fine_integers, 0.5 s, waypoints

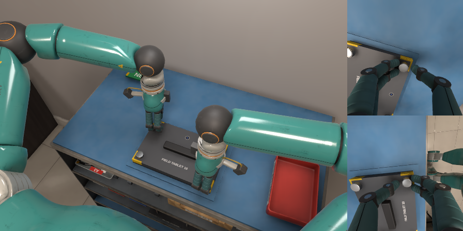R 360 -101 54, 0 -1 -100, -100 6 0, 24, tips 0 -20 145, 12 21 146, -12 20 146. L 476 96 53, 1 0 -100, 97 23 1, 24, tips 0 21 146, 12 -20 147, -12 -20 146. Base. Camera 64 -163 700, 55 27 -79, 41 -91 -4
35992,-10091,5368,21499,-22833,55,2378,0,-2045,14546,1152,2064,14622,-1152,2023,14625,47608,9597,5339,19418,24574,46,2396,0,2110,14581,1151,-1982,14709,-1152,-2010,14637,0,0,0

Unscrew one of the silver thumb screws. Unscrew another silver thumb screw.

35748,-10396,5342,5537,-30874,3,2424,0,-2047,14536,1152,2038,14631,-1152,2066,14610,47466,9338,5323,29729,9903,72,2425,0,2123,14577,1152,-1958,14708,-1151,-2068,14634,6,5,3
